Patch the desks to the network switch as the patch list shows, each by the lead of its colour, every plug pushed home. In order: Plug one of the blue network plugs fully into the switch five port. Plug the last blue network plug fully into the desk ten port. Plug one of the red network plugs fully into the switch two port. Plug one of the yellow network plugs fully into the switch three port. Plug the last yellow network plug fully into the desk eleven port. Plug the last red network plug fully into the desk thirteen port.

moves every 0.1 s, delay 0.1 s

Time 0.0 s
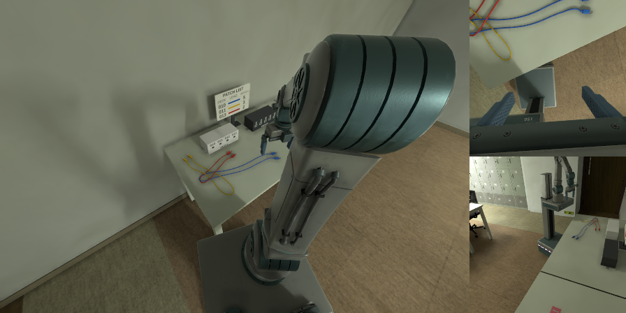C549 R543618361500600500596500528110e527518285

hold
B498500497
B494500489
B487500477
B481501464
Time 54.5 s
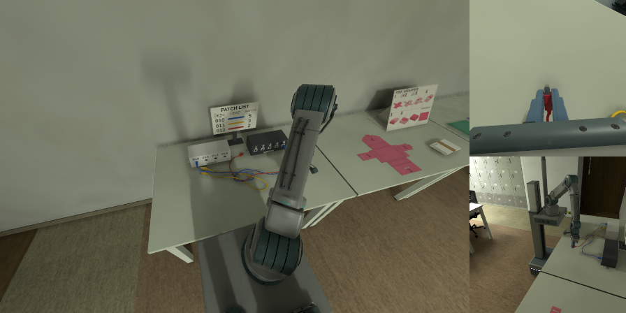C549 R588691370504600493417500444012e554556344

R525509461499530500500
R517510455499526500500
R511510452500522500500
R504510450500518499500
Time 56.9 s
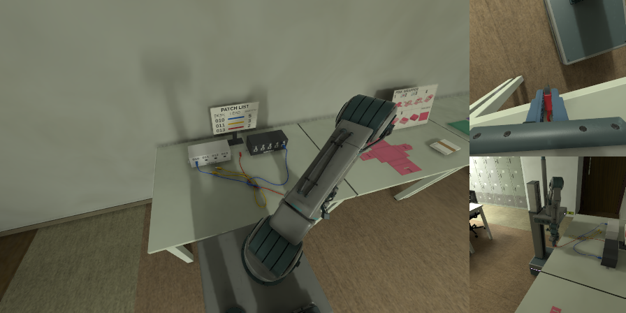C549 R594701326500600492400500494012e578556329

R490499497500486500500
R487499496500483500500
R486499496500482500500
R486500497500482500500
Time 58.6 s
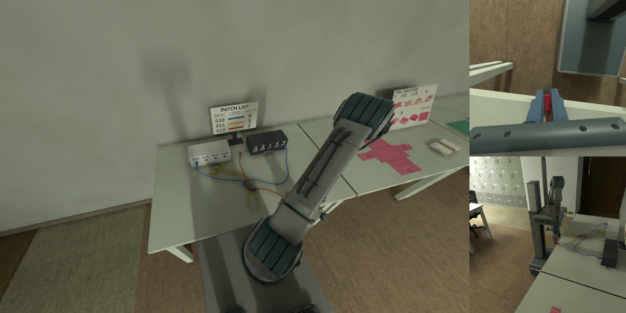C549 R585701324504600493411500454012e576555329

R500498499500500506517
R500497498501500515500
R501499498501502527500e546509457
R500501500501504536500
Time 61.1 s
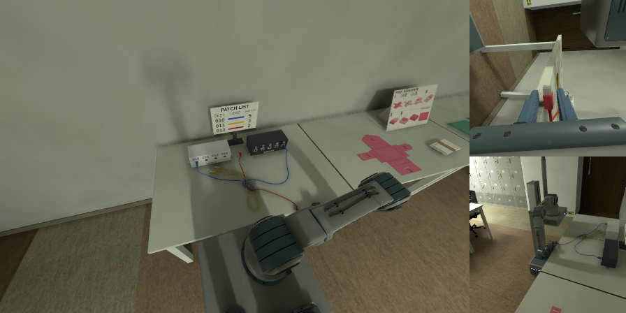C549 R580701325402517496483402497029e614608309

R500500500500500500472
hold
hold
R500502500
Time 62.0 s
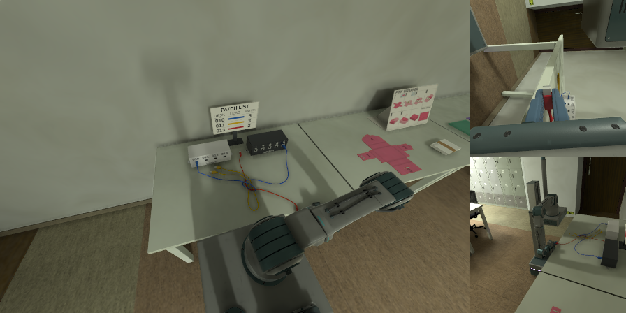C549 R580700325403522496478403496013e614606308

R499490503506499467500
R499490505506494461500e470418508
R499493506504489458500
R500498509501484457500
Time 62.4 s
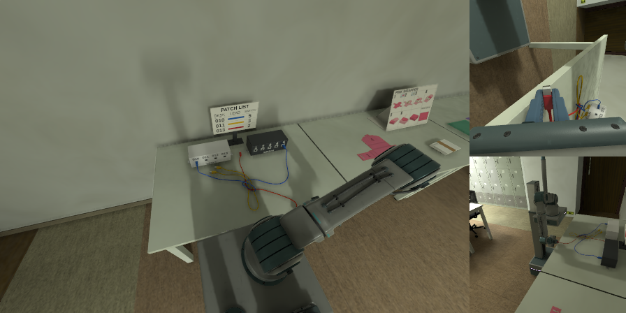C549 R580697326425566495436425486013e607579310

R500501510498481457500
R500502510496483462500e434465546
R499501509497487468500e437479543
R500502508498490472500e434489544
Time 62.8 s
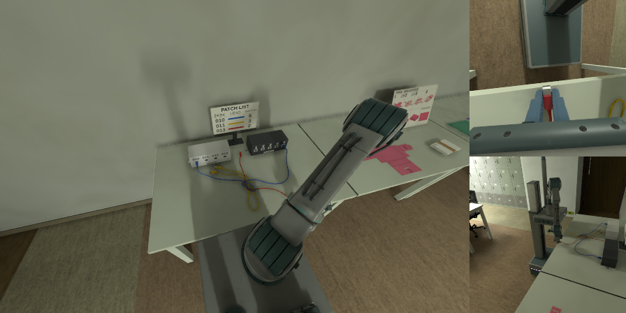C549 R580697330475595480410470468013e582557326

R499504509497491475500e428502549
R498509511493493479500
R499512510491496484500
R500513505490498490500
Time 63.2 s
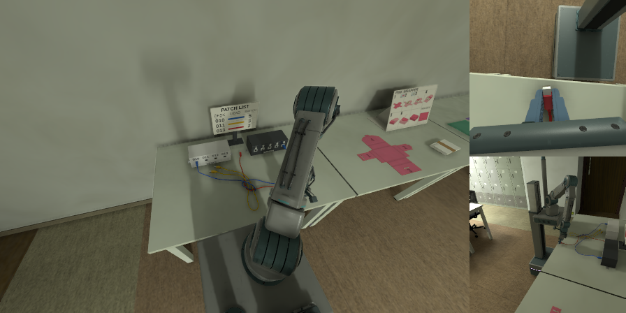C549 R580699334509596474409497458013e554557345

R501509501492500495500
R501507500495500498508
R500502501
R500492501
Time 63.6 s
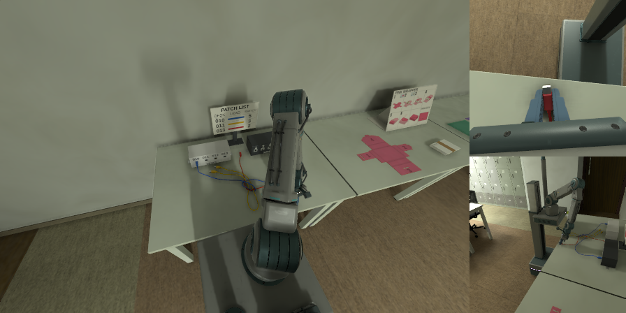C549 R580700335516592465410500457014e540564354

R499478503500495500500
R497466510501485501500
R494468519502474502500
R490479527503464503500
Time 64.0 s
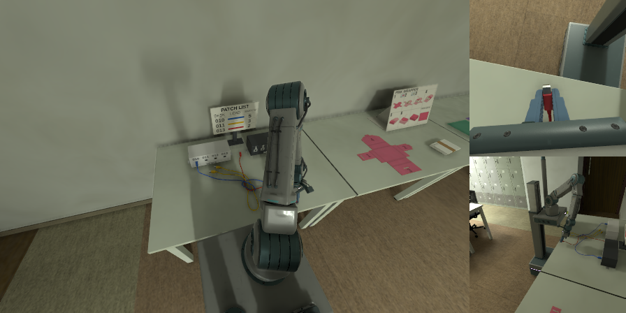C549 R579690338520593469417500445013e536557350

R489489532503458503500
R488492533503456504500
R487493533503456504500
R487493533502456505500
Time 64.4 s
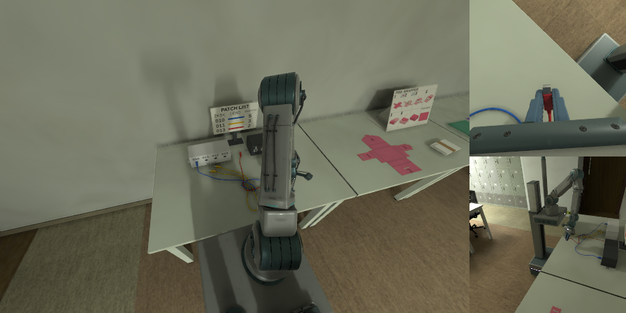C549 R574685351529595488463500407013e528549344

R487494534501456505500
R488494534500456505500
R488495533500456505500
R487495533499456505500e538495488
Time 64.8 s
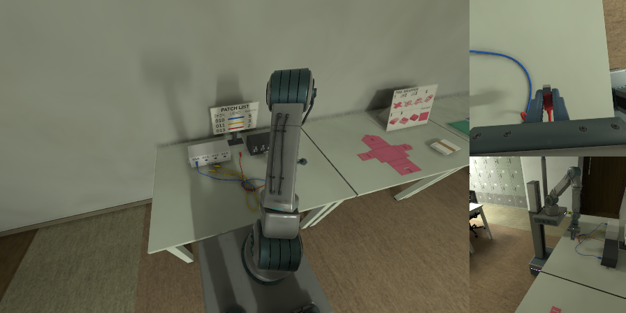C549 R569683365524597506526499404013e532544339

R487496534498456504500e546499488
R488497534497456504500e550505489
R487498533497456504500e551511491
R487499533497456503500e550517493
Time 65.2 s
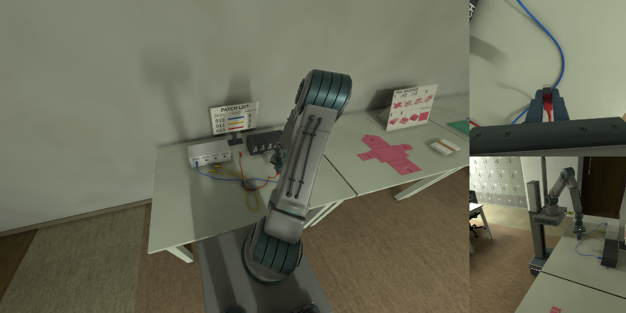C549 R563682379511599513579499439013e549544335

R486500535496457502500
R485503538496459501500
R484507543497463501500
R484512548498469501500
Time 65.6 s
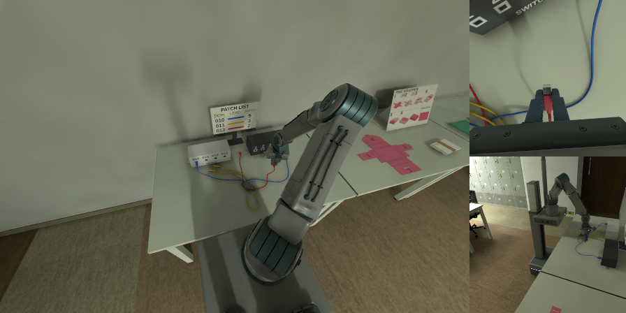C549 R557682394501599510600499495013e567553334

R484516552499478500500
R485518552500486500500e498543531
R487516545500493500500e494538526
R491511533501497500500e493528519
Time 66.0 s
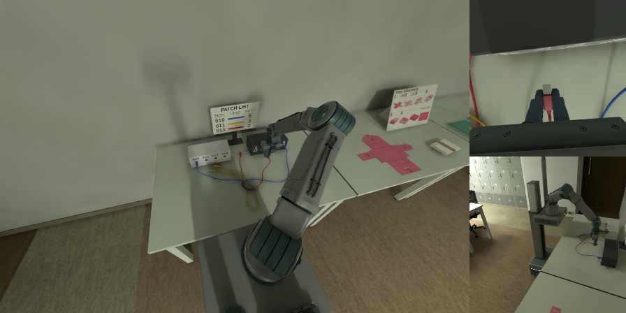C549 R551689415498600508597501524013e571571345

R494506520
R497502508
hold
hold
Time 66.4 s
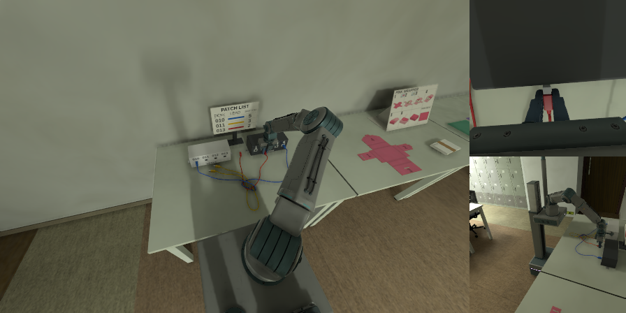C549 R549692423497600509597500526013e569578351

hold
R499502503496500499490
R498503506492499499500
R497503508493499499500
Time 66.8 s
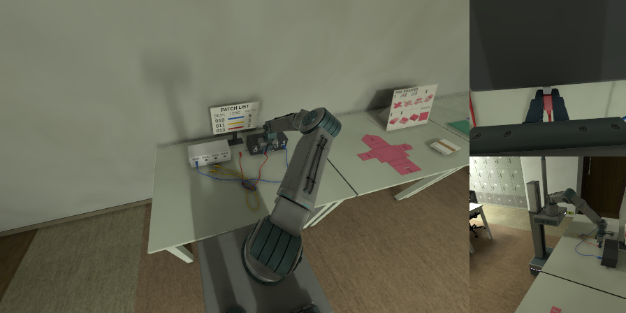C549 R549692424498600505597500526013e569579352

R498501506
R498499507
R498500508
R498499507
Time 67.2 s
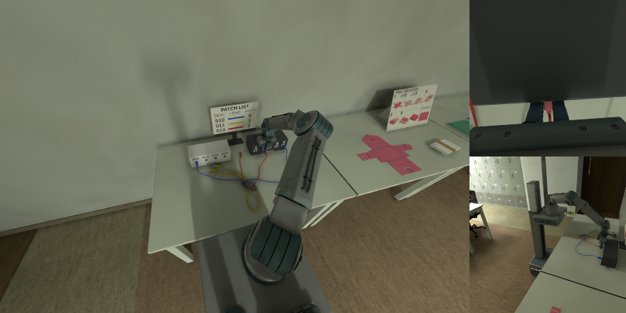C549 R548693426499600500596501526013e566584355

hold
hold
R500499502501500500510
R500499502501500500507
hold
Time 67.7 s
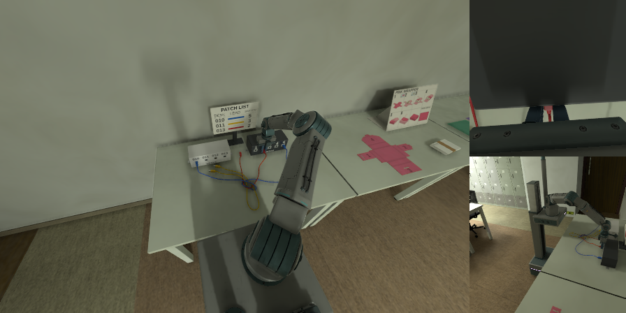C549 R548692427499600501596501526023e565585356

hold
R501501497502501500500
R502504493506501501500
R502504492507501501500
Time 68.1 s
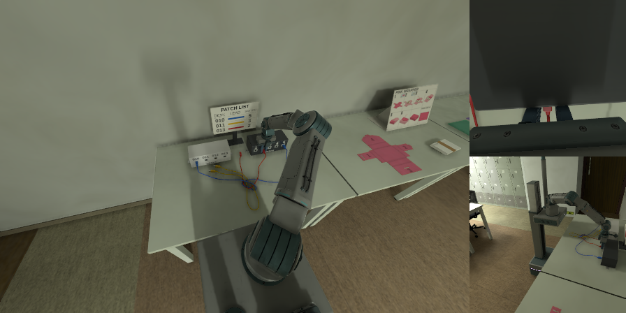C549 R548693427499600502597500526020e566584355

hold
hold
R500500500
hold
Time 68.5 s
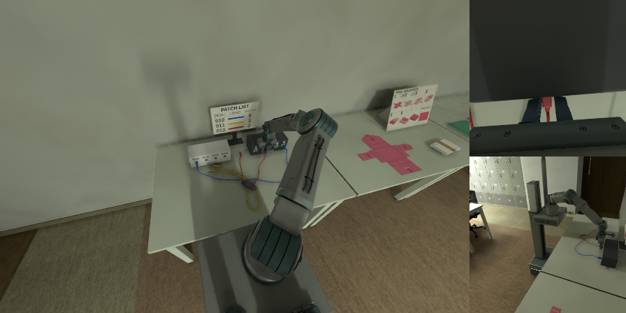C549 R549694425498600508597500525020e567581353

hold
R500500500500500500481
hold
hold
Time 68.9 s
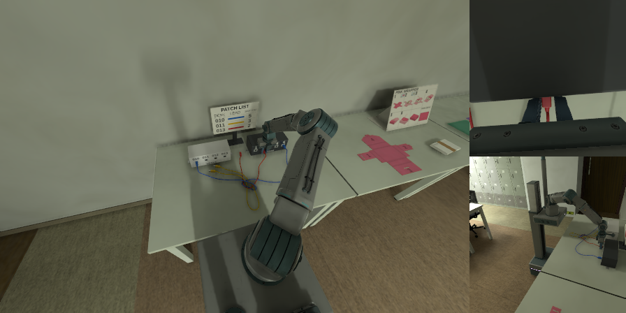C549 R549693425498600508597500525013e567581353

hold
R500500500
R499500504
R497500508
R496500512
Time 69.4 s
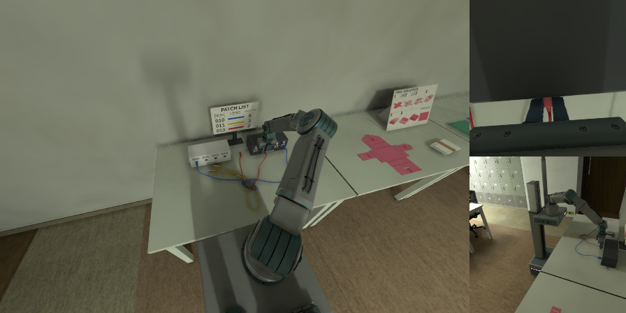C549 R548693426498600508597500525013e567581353

R496500513
R498500506
R500500502
R500500501
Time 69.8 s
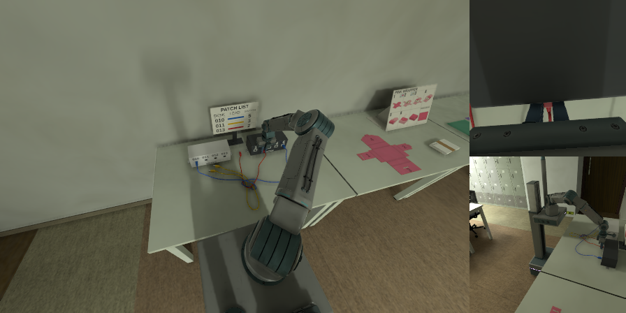C549 R548693427498600507597500525013e566583355

R500500501
hold
hold
R499500501500499500526
hold
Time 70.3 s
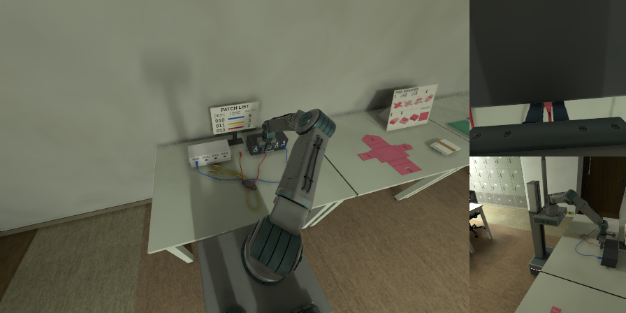C549 R548693427498600508597500525013e567582354

hold
hold
R500494499
R502485496
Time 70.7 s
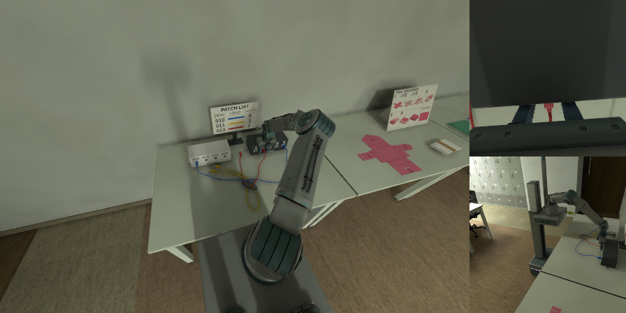C549 R548693427498600507597500525039e566582354

R497476488501497500500e506479488
R486472475501492500500
R473476464500485500500
R462487456500480500500
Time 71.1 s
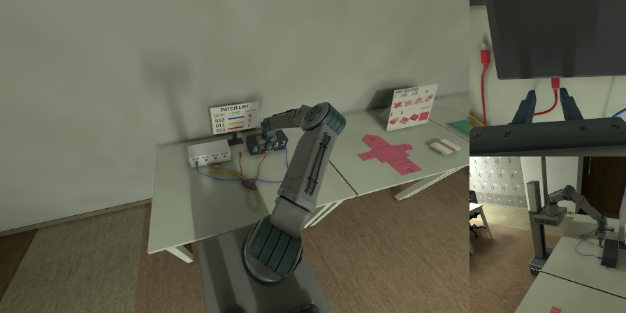C549 R544684420498600508594500533039e568574349

R457497453499477500500
R455499452499477500500e490479492
R453499454500476500500e488483495
R451499458500475500500
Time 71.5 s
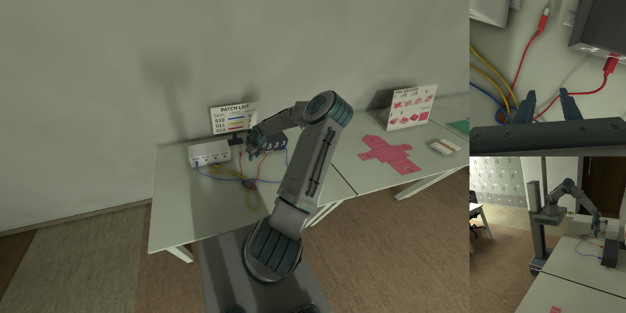C549 R527682400495600507579500561039e564562344

R446499467500475500500
R442499478499474500500
R439498490499474500500e477510516
R438498501500475501500e477517520
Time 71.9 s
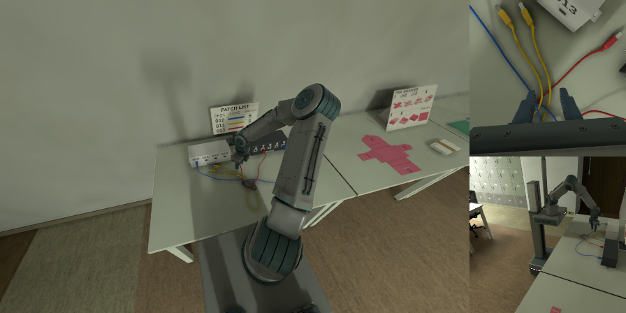C549 R504681388493600504551500586039e555558346

R437499507500475501500e474521522
R437499509500475500500e470524523
R441507509500477500500
R449522508500480500500
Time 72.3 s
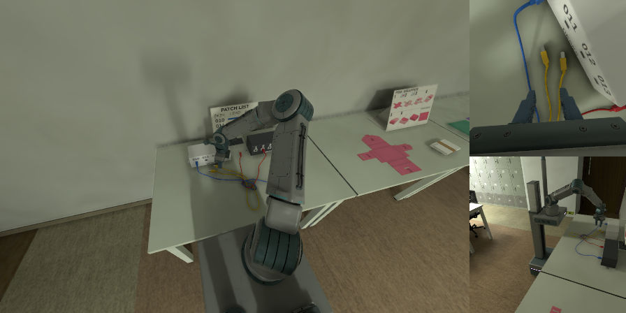C549 R477681391492600501516500599039e544566354

R464531506500486501500
R482530503
R496520501
R501509500501500500500
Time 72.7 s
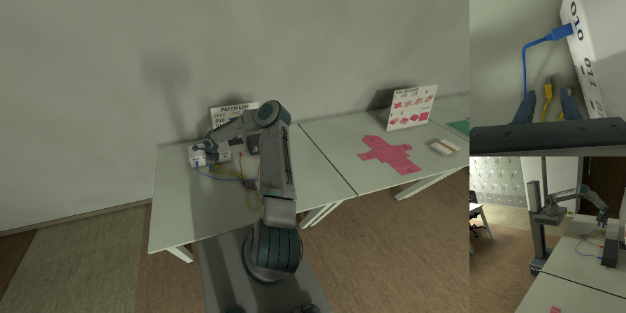C549 R465693393491600499500501600039e533579362

hold
hold
hold
hold
hold
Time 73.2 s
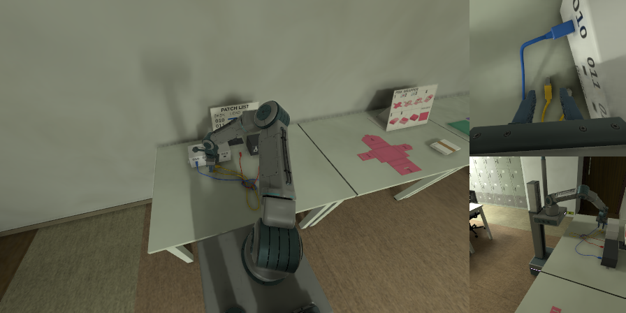C549 R465694393491600500500500600039e532580363

R500500501
hold
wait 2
R500507499500501500488
R501514499500502500500
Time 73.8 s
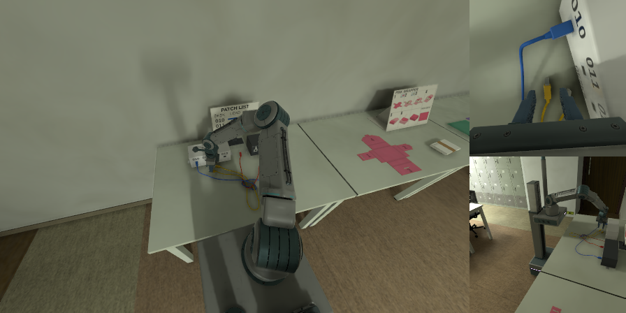C549 R465694393491600500500500600039e532580363

R501517498500503500500
R500515499e499512504
R500510499500501500500e500509503
hold
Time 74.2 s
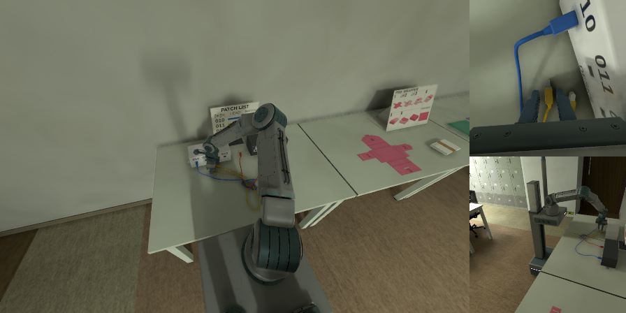C549 R465700393491600501503500600027e530583364

hold
hold
R500500500500500500474
hold
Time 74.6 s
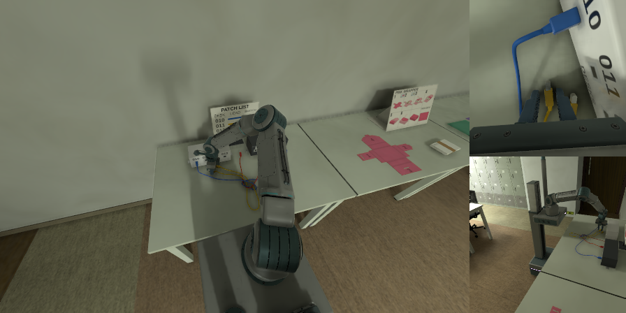C549 R465701393491600500503500600027e530584364

hold
hold
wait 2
R501491496
R503480492500501500500
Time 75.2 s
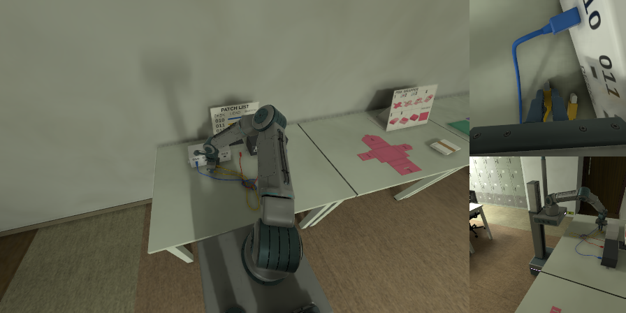C549 R465701392491600500503500600012e530584364

R507463485500503500500
R513455481499508500500
R524466484499520500500
R535485490499533500500e514469481
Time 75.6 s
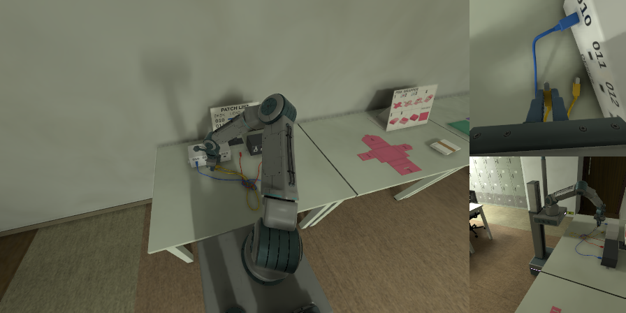C549 R469686387491600501512500599012e534572359

R540498496499540500500e511476484
R541502498500541500500e505478485
R541504498500542500500e501480486
R541504497500542500500
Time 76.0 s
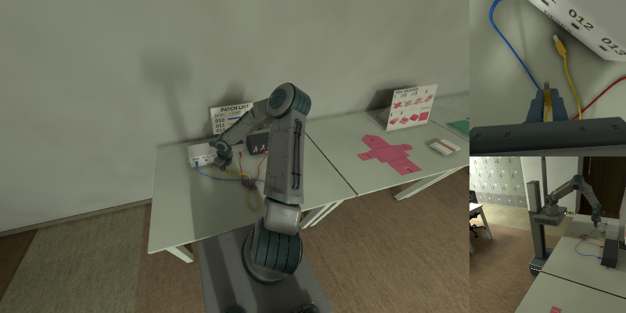C549 R485684384493600506564500577012e538560352

R541504497499541500500
R541503498499541500500
R541504498500542499500
R541504498500542499500
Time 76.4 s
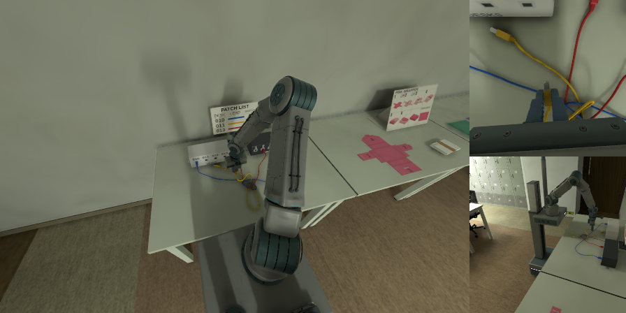C549 R503686383497600509596500526012e537553346

R540503498500542500500e499493494
R541503497500541500500e503496496
R542503497500541500500
R541504498500542500500
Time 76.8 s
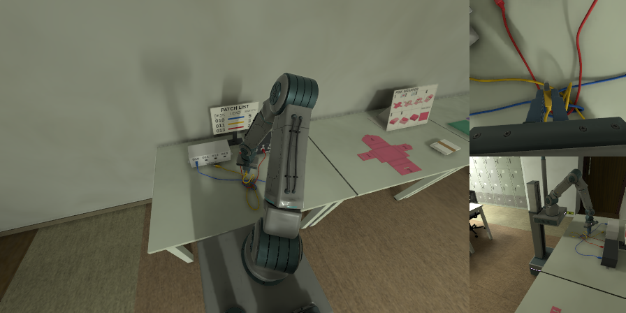C549 R520687382503600509594500467012e536549344

R541504498500542500500
R541504498500541500500
R541503498500541499500
R541503497499542499500
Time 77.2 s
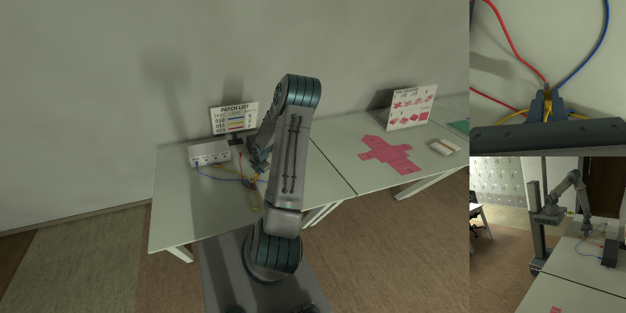C549 R537689381508600506558500419012e538549343

R540503497499542500500
R540503498500541500500e518506501
R541503498500541500500e519507501
R541504498500541499500e518507501
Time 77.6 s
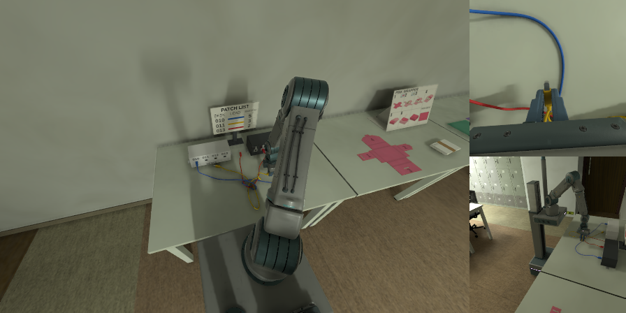C549 R554690380510600500501500400012e544551344

R541504497500541499500e517508501
R541503497500541500500
R541503496500541500500
R539504495500541500500
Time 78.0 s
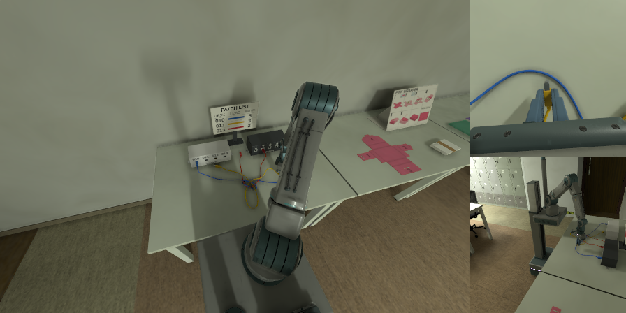C549 R572691379508599494443500418012e552554344

R535504487500540500500
R531505476499537500500
R524506464500532500500
R515507455500527500500
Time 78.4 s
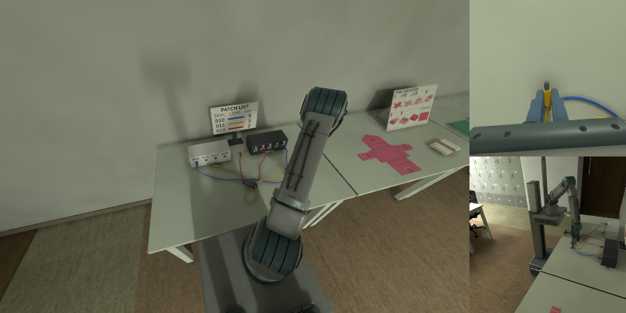C549 R586693371504599490408500461012e559557343

R506507448500520499500e515493486
R500507445499514500500
R496507444499511500500
R495506446499509500500
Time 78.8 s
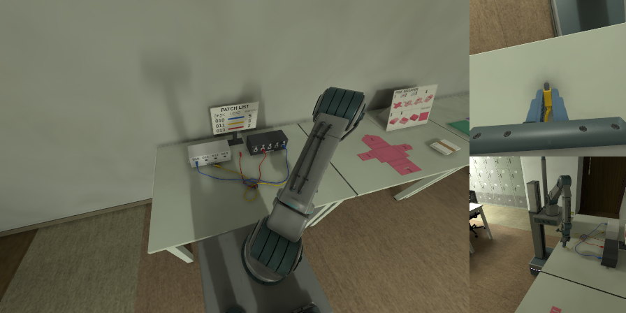C549 R588697349501599490401500487012e565555338

R495506451500506500500
R496507458500504500500
R497506467
R498504476
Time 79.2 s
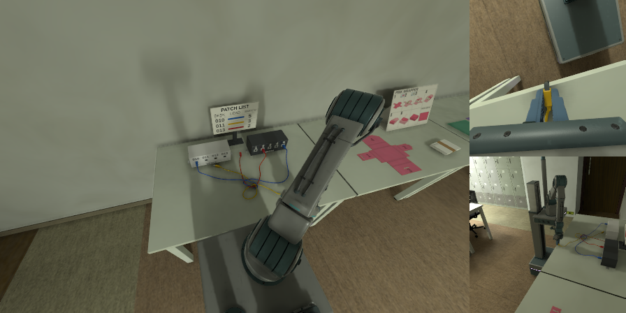C549 R586699330501599490400500496012e571554332

R499502487
hold
hold
hold
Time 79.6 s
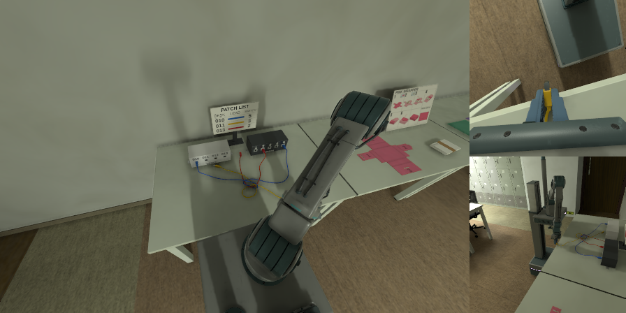C549 R585700325501599489400500496012e574554330

R497499499500495500500
R494499498500490500500
R490499498500485500500
R489500498500482500500
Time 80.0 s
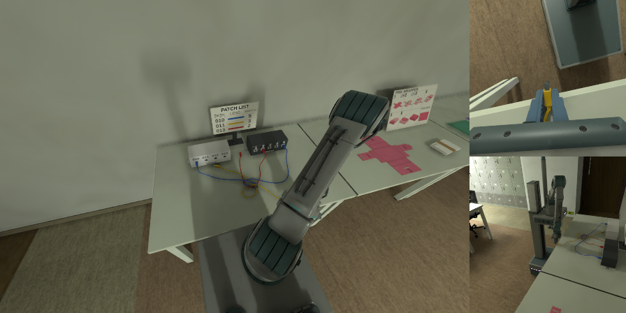C549 R584700325502599489401500486012e573554331

R490501498500483500500
R492502498500486500500
R495501499500492500500
hold
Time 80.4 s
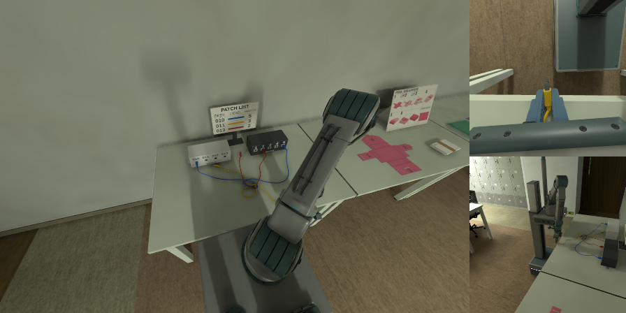C549 R580700324504599490406500465012e570554334

hold
hold
R500501499500500500517
hold
hold
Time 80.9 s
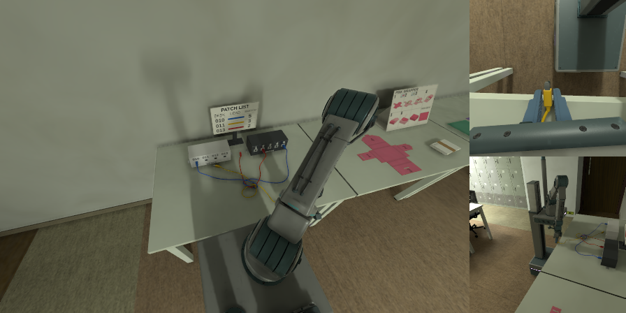C549 R580700324504599490407500464029e570554334

hold
R500499501500500504500
R499498501501500510500
R500498499501501516500
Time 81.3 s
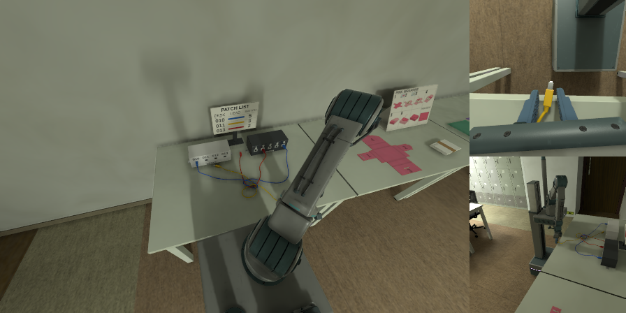C549 R580700324500600490407497464029e572554332

R501499498501502521500
R501501498502503525500e554516446
R501501498502504529500
R499502499502506536500
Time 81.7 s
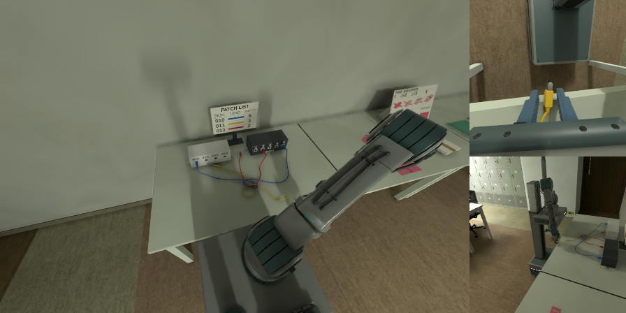C549 R579700323469595492411468467029e591557314

R499502501500508541500
R499502501497510543500e544569469
R498501501493509543500
R498500500489506541500e523577495
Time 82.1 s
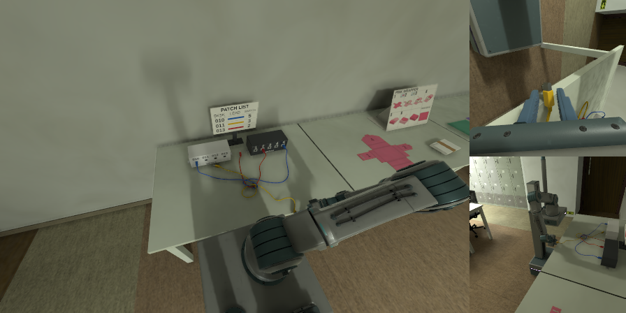C549 R579701323422562498440423477029e611578296

R499500501488504536500
R499500502490502527500
R498500502494501517500
R498500501497500508500
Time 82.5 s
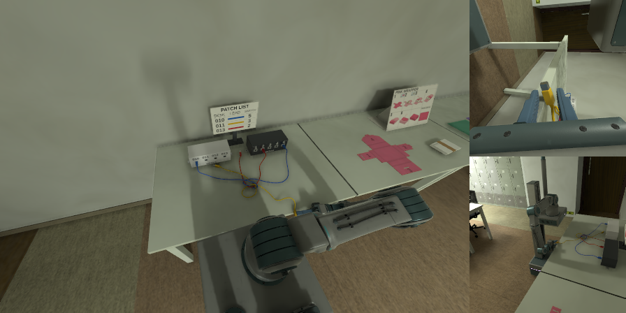C549 R579701324402520497480402492029e618606296

hold
R499500500500500500500
hold
hold
